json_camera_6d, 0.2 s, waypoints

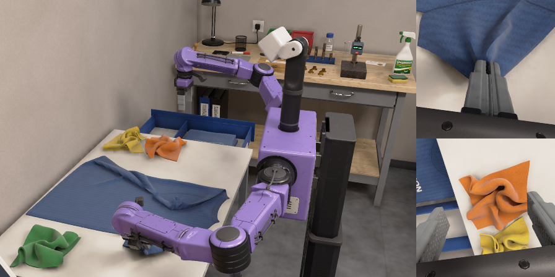R -102 -158 1989, -2 89 46, -27 44 -86, 94. L -197 335 1422, 12 54 84, 96 14 -23, 3. Base. Camera 1159, 2 -89 -46
{"right": {"position": [-0.102, -0.158, 1.989], "rotation": [0.964, 0.137, -0.230, -0.267, 0.441, -0.857], "gripper": 0.094}, "left": {"position": [-0.197, 0.335, 1.422], "rotation": [0.240, -0.833, 0.499, 0.963, 0.138, -0.233], "gripper": 0.003}, "base": [0.000, 0.000, 0.000]}

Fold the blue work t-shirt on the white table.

{"right": {"position": [-0.102, -0.158, 1.989], "rotation": [0.964, 0.138, -0.228, -0.266, 0.441, -0.857], "gripper": 0.094}, "left": {"position": [-0.187, 0.281, 1.433], "rotation": [0.257, -0.721, 0.643, 0.963, 0.134, -0.234], "gripper": 0.001}, "base": [0.000, 0.000, 0.000]}
